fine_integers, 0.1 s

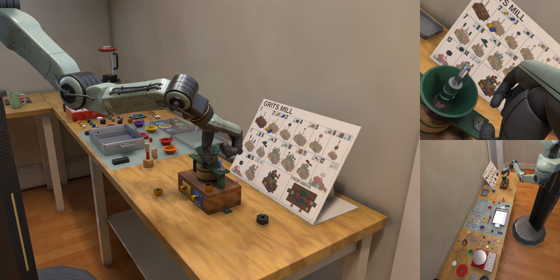R 53 -731 932, 4 -5 -100, 73 -68 6, 16, tips 22 31 129, 23 81 130, 8 52 89, -13 49 80. Base. Camera -873 -936 1327, 91 24 -33, 25 -97 0
5285,-73144,93241,28241,12378,298,1596,2193,3142,12872,2320,8074,13027,819,5223,8939,-1325,4872,7954,0,0,0

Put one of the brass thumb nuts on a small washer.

5288,-73147,93253,28237,12377,299,1957,2293,2842,13372,2220,8574,13727,719,5223,9438,-1324,4872,7966,-2,0,2
